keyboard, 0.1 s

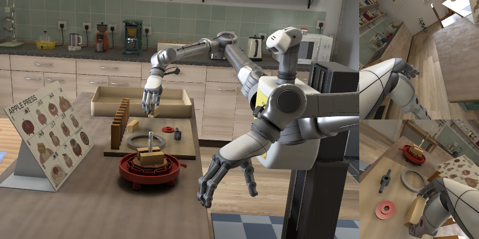R -86 506 1709, 1 100 0, -30 1 -95, 73, tips 11 7 134, 25 96 135, 6 96 135, -11 90 131. L 130 413 772, 0 100 0, 92 0 38, 104, tips 9 10 133, 25 -112 135, 6 -113 135, -11 -113 131. Camera 625, 2 31 95, 100 -6 0

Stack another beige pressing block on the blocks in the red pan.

R> a2 r4 s14 e4 x14
